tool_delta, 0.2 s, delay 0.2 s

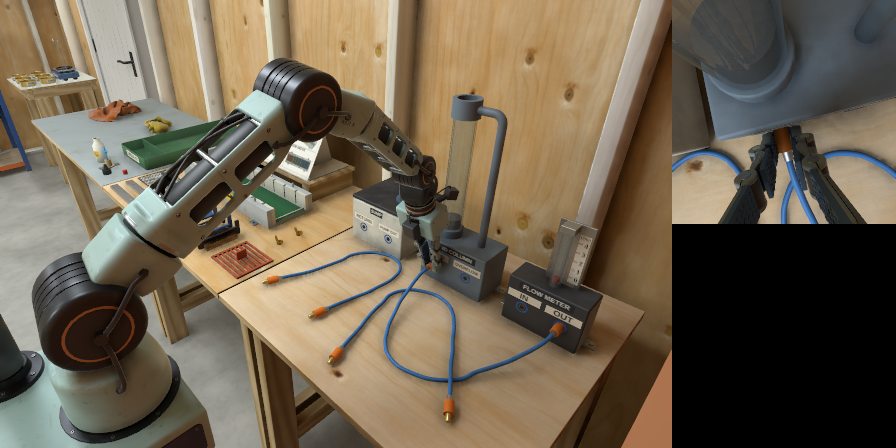R 216 605 856, 25 94 22, 68 0 -74, 16. Base. Camera 670, -1 50 86, 100 2 0

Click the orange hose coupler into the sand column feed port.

R498501498500501500484 B500500500
